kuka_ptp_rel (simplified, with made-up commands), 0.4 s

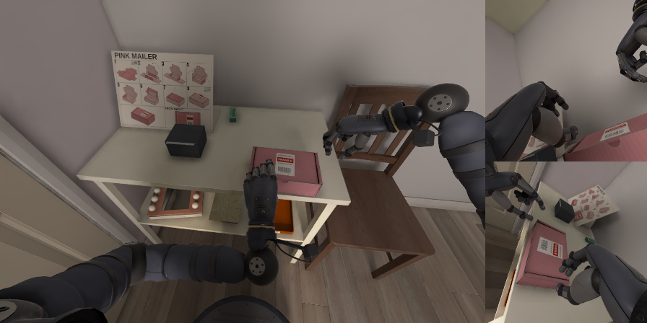R joints 52 49 -31 99 93 -82 -31, 534 -214 904, 5 13 -99, 38 92 14, 19, tips 15 30 124, 24 64 126, 7 64 125, -10 40 66, -21 39 60. L joints 29 14 -82 118 -77 -87 81, 457 -28 889, 95 -3 -30, -30 -10 -95, 20, tips 15 -22 124, 15 -72 126, 6 -43 74, -10 -40 66, -21 -39 59. Torso joints 562. Base. Head 6 47. Camera 129 8 1273, 68 7 -73, 10 -99 0

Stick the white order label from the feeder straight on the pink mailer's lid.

END
